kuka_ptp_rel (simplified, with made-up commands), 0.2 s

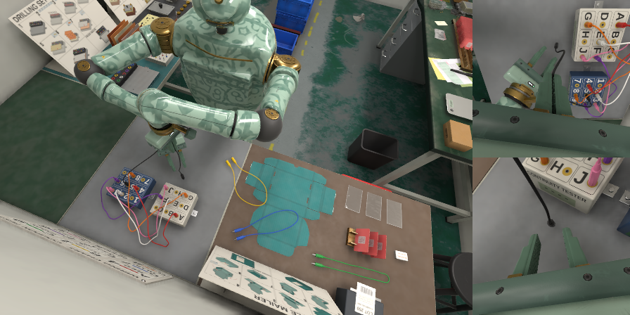R joints 97 36 -106 123 -153 59 -135, 484 -29 59, 45 47 -76, 70 -71 -2, 34. L joints 113 7 -82 81 -124 126 109, 494 -12 239, 0 0 -100, 98 -21 0, 2. Torso joints 258. Base. Camera 761 273 875, -44 -11 -89, -36 93 6

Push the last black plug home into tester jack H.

R: PTP_REL {A1 -1.85, A2 -2.34, A3 0.20, A4 -4.27, A5 -0.54, A6 -2.16, A7 0.02}
L: PTP_REL {A1 -0.05, A2 0.01, A3 0.09, A4 -0.12, A5 0.12, A6 0.01, A7 -0.08}
L: GRIP(0.0)
